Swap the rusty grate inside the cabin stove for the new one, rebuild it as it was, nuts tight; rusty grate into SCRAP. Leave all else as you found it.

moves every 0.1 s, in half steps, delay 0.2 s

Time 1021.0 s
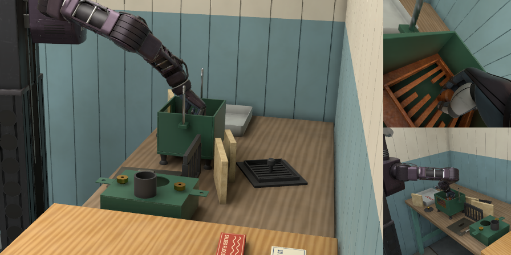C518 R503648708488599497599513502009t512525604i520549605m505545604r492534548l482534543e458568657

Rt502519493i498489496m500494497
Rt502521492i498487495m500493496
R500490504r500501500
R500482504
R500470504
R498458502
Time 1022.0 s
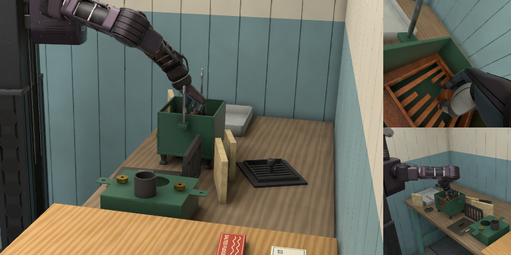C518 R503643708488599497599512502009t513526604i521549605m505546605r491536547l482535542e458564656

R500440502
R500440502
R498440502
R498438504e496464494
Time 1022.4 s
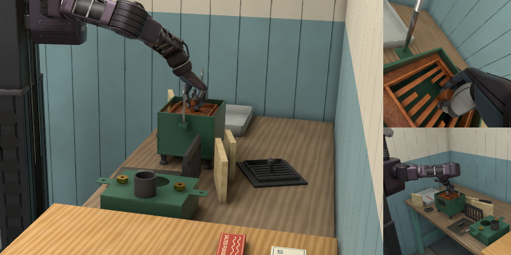C518 R504632708488599497599512502009t513526604i521549605m505546605r491536547l482535542e457558653

R500442504e496470494
R500448504e494466496
R496462502
R496474502
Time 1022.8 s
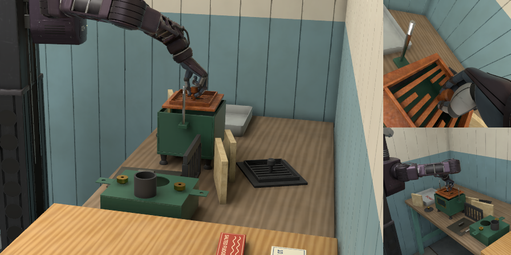C518 R504623708488599497599512502009t513526604i521549605m505546605r491536547l482535542e456552652

hold
hold
Rt503520493i497486494m499492497
R498488504
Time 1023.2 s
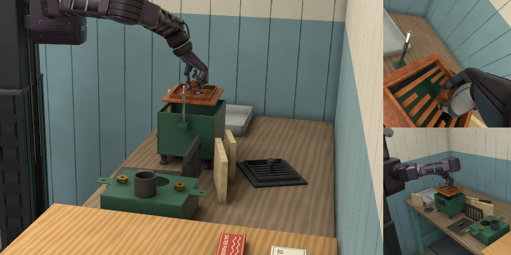C518 R504618708488599497599512502009t512526604i521549605m505546605r491536547l482535542e456550652

R498474504
R500454504
R503432508
R507416515
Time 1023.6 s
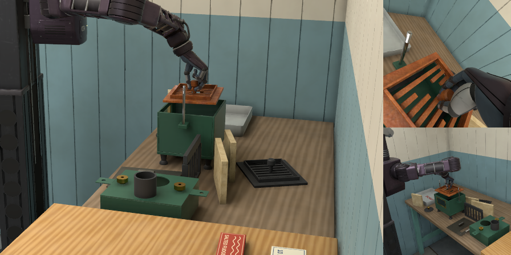C518 R504617708487599497599513502008t512526604i522549605m505546605r491536547l482535542e456549652

R513406521500498500500t504520492i495485494
R516404525e507450519
R519420535e514442533
R519444543e519450541
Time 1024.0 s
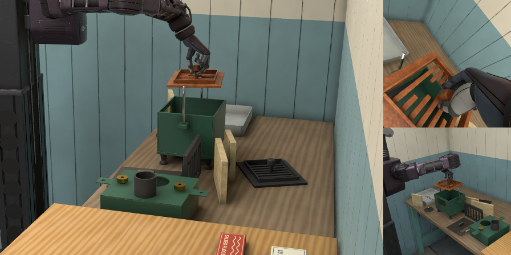C518 R506603710488599497599513502008t512527604i521549605m504545605r491536547l482535542e456542652

R513478537e518476533
R504504522e513498519
R499510508e507506509
Re502502502
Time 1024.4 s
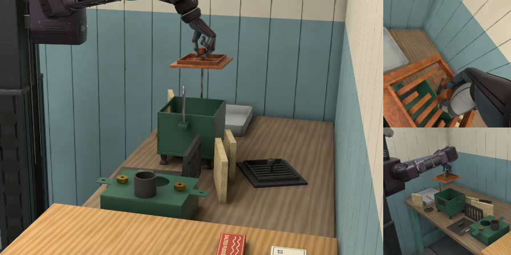C518 R510593718487599497599513502008t513527604i520550606m504545605r491536547l482535542e459534659

hold
Ri497483493m501495497
hold
hold
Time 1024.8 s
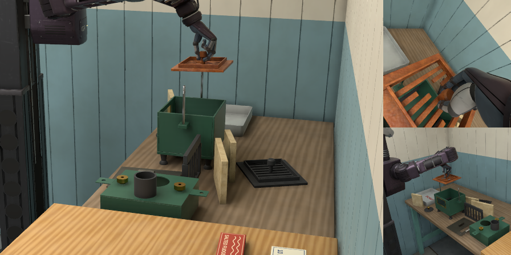C518 R510595718487599497599513502008t513527604i520550606m504545605r491536547l482535542e460535660

hold
R494492502t501520492i499484493
hold
Rt499520493i498483493
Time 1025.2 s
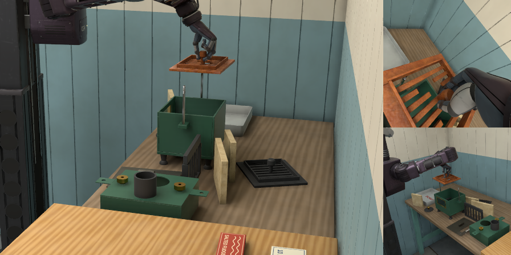C518 R510595718487599497599513502009t514527604i518550606m505545605r491536547l482535542e460535660

hold
hold
Rt503520492i494485493 B501503505
B505512518
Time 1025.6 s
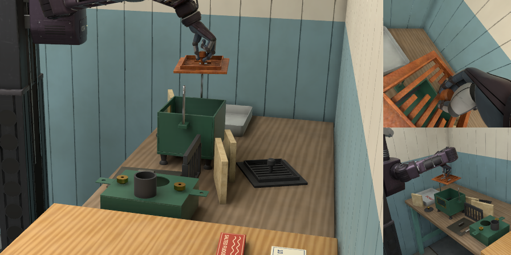C518 R510596718487599497599513502008t511527604i523548605m506546605r491536547l482535542e460535660

Rt507519492i494485493m499492496 B510525536
R501490514 B514536553
B516542561
Ri497484493m500495497 B516543561
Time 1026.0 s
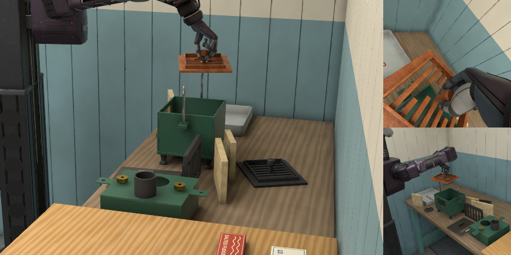C518 R512595728488599497599513507008t511527604i521549605m506546605r491536547l482535542e466535669

B514538554
B510527540
B504513520
Ri495483493m499494498
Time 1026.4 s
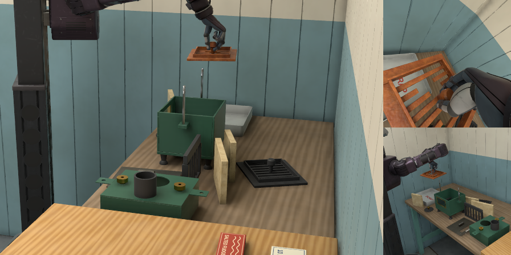C518 R520596771488599494596513524008t515527604i521550605m506545605r491536547l482535542e484535702

hold
hold
hold
Rt505519493i494483492m499494497
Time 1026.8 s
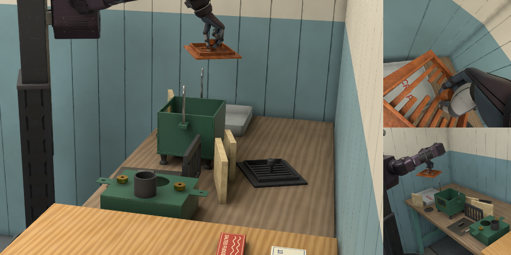C518 R519595778489599494595513528008t511527604i523548605m506546606r491536547l482535542e486535709

hold
hold
hold
hold
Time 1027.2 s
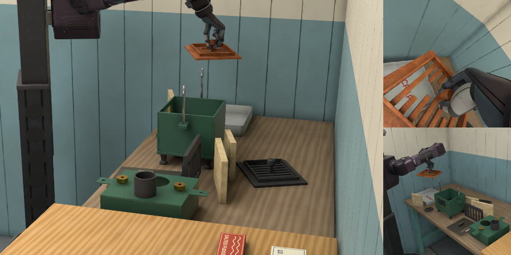C518 R520596778488599493595513528007t512527604i523548605m505546606r491536547l482535542e487535709

Rt506520492
R496494505
R499504510500502500500
R500520519500506500500
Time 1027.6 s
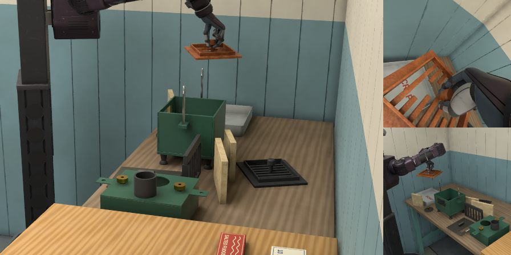C518 R520596778489599493595513528007t512527604i523548605m505545605r491536547l482535542e487535709

R503546528501508498500
R504570537499510497500
R507584541498512499500
R507588542500512500500e517554561
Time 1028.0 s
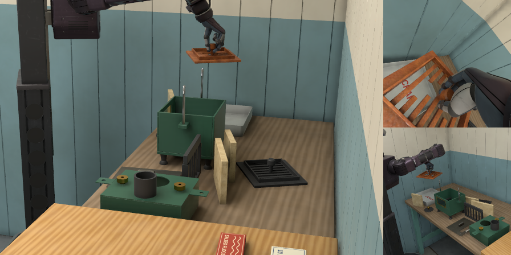C518 R520601781488599494596513525007t512527604i523548605m505545605r491536547l482535542e489538713

R507586542501512498500e513554561
R505588542501514498500
R507586542501516498500t507520492m500496498
R507586541499518497500e497566569
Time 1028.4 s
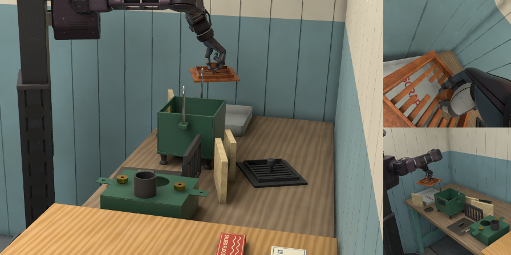C518 R522621789488599494598513517007t513527604i523548605m505545605r491536547l482535542e492550725

R507580541499518496500e492562571
R507572536499516496500e488558566
R504552525501512498500e488546547
R502530513501508498500e491530531
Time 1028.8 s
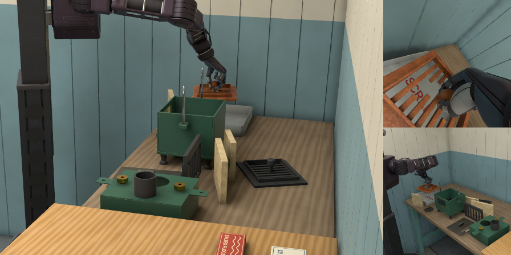C518 R524640798488599495599513505007t514527604i523548605m505545605r491536547l482535542e492564739

R500508506e497512516
Re500502506
hold
hold
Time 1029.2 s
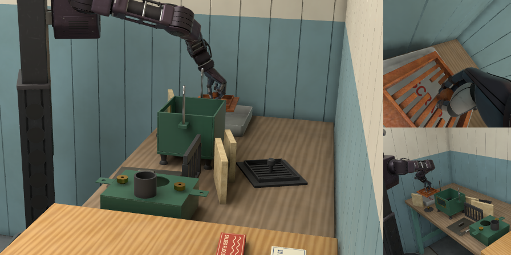C518 R525650801488599495599512498007t515527604i523548605m505545605r491536547l482535542e490571746

R501504498501504503500
R501520498502506505500
R501536498502508507500
R500540500501506504500
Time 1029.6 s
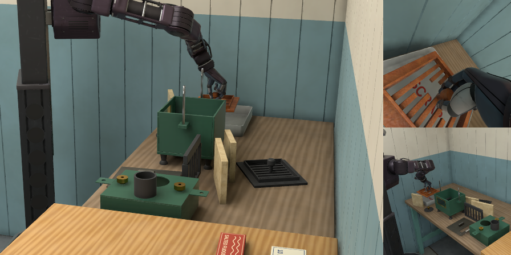C518 R526651801488599496599512498007t515527604i523548605m505545605r491536547l482535542e489571746

R500544500
R498540499
R498532499e489526519
R497524501e490518518
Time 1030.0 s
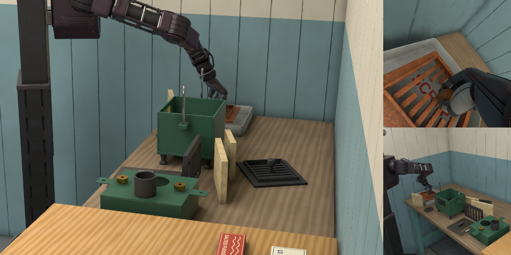C518 R526661801483599497598516494007t514527604i523548605m505545605r491536547l482535542e486579749

R497516501t504520492m500495497e492514516
R497510501e494512511
R497502501500500500500e498508506
Re501504504
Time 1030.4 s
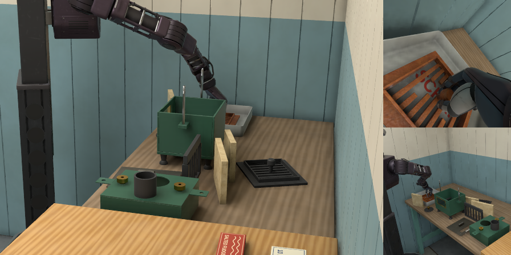C518 R526668801484599497598516494007t514527604i523548605m505544605r491536547l482535542e484584752

R498498499
hold
hold
R497492501
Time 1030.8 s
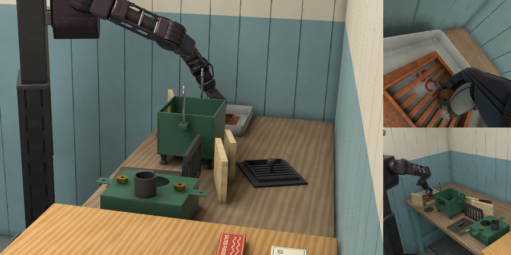C518 R526669801483599497598516494006t514527604i523548605m505544604r491536547l482535542e483584753

hold
R499492502
hold
R497490501
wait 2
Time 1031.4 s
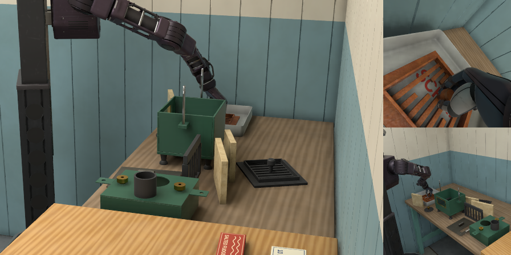C518 R526669801483599497598517494006t514527604i523548605m505544604r491536547l482535542e483584753

hold
R497498501t504514496i494487495m500497499
Rt501504499i498497499m500499500
Rt500499500i501501500m500501500
Rt500497500i502503500m500503500
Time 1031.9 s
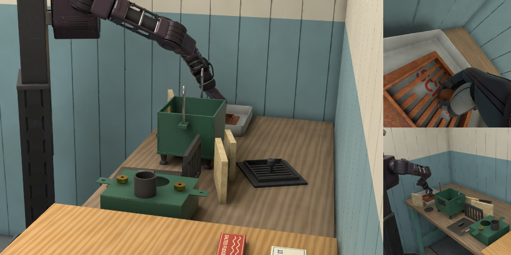C518 R526669801483599497598516494007t514527604i523548605m505544605r491536547l482535542e483584753

Rt500495500i501505500m500507500
Rt500484500i500516499m500521499r500498502l500499501
Rt500488500i498514500m500522499r500498505l500498504
R498500499t499494500i497509500m500512500r500498505l500499503
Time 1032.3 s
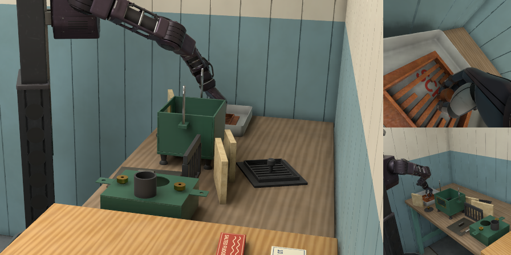C518 R526668801483599497598516494012t513525604i524551605m505547605r491536547l482535542e483584753

Ri497502500m500502500r500500503l501499505
Ri498500500m500498501r500500502
R497496501r500500502l501500503
R497482501
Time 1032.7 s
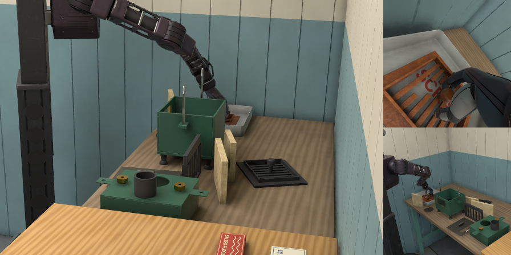C518 R526668801483599497598516494041t513513604i522565605m505567605r492534552l481533546e483584753

R500466500r500500502l500500501
R500456500
R498460499
R497474501
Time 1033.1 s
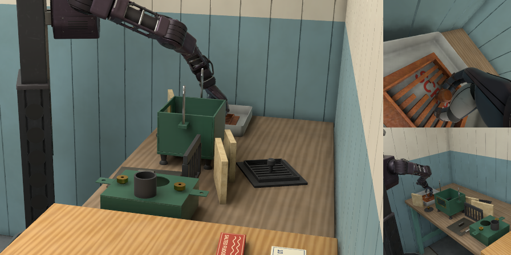C518 R526665801484599497598516494039t513514604i520565605m505565606r492534554l482533549e485582751

hold
hold
hold
hold
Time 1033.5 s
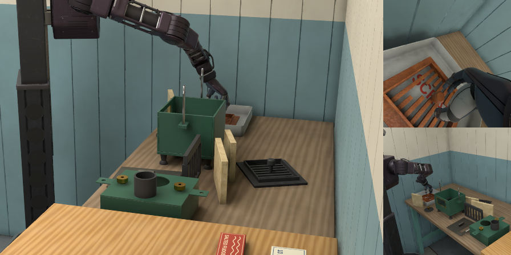C518 R526660801483599497598516494039t513514604i520565605m505565606r492534555l482533550e486579749

hold
R498500499
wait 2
R498498499
R499486489
R500472475
R502466450e518466441
R505466425e518462422
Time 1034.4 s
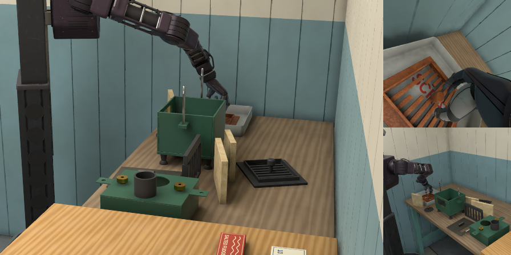C518 R526660800483599497598516494039t513514604i520565605m505565606r492534555l482533550e487578748

R505464411e514460410
R506458409e508460410
R508458414e501460416
R510460423e498466427
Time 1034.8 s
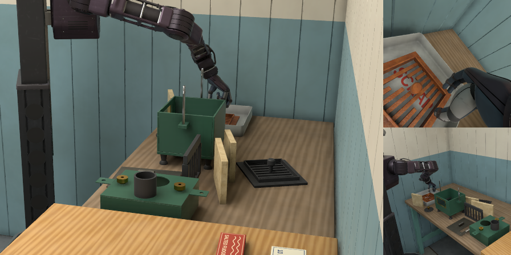C518 R527653786484599497599516494039t513514604i520565605m505565606r492534555l482533550e490571733

R507474443e494476443
R505488461e495486465
R501498484
hold
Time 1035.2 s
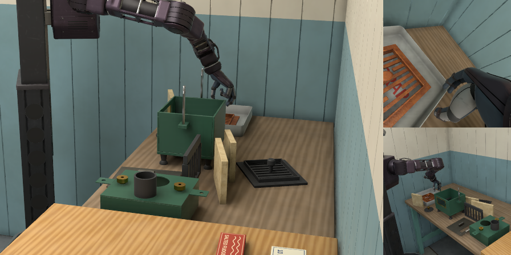C518 R529645771484599497598516494039t513514604i520565605m505565606r492534555l482533550e490565718

R497500501
hold
hold
B502497500
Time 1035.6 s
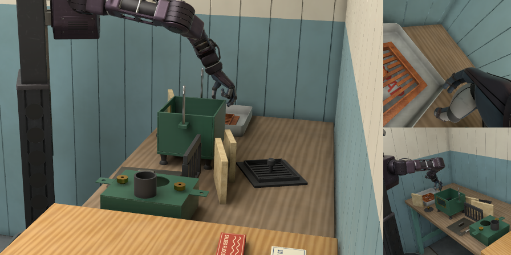C518 R530645768483599497598516494039t513514604i520565605m505565606r492534555l482533550e490564717

B507487500
B514473501
B521460501
B526452501
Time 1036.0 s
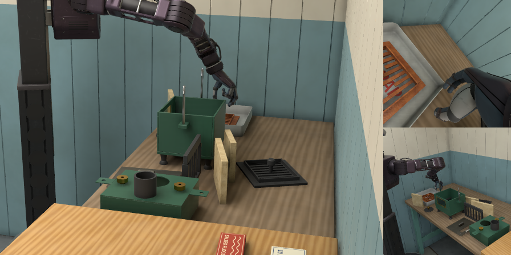C518 R531645767484599497599516494039t513514604i520565605m505565606r492534555l482533550e491564715

B528450501
B526452501
B522459501
B517469501
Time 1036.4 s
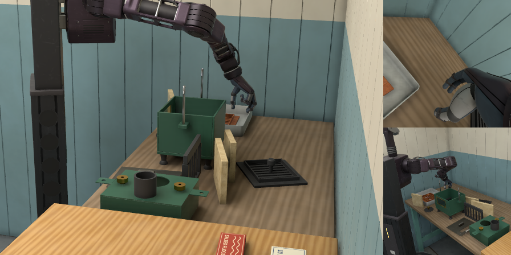C518 R548646749483599497598517494039t513514604i520565605m505565606r492534555l482533550e506564700

B510482500
hold
hold
hold
